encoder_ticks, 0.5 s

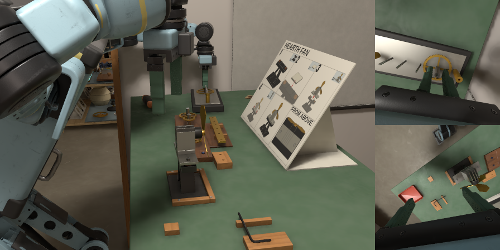R joints 6 109 60 124 -56 106 -108, 345 -342 255, 0 0 -100, 34 94 0, 110. L joints 132 63 -101 77 95 -89 8, 558 486 68, 0 0 -100, 11 99 0, 22. Torso joints 338. Base. Camera 295 -996 440, 12 93 -34, 99 -13 -2
2119,3291,2731,3455,1414,3250,820,110,3550,2761,903,2929,3130,1030,2136,22,338,0,0,2048

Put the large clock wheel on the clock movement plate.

2120,3291,2732,3454,1415,3251,820,110,3639,2757,904,2992,3160,953,2205,30,337,0,0,2048
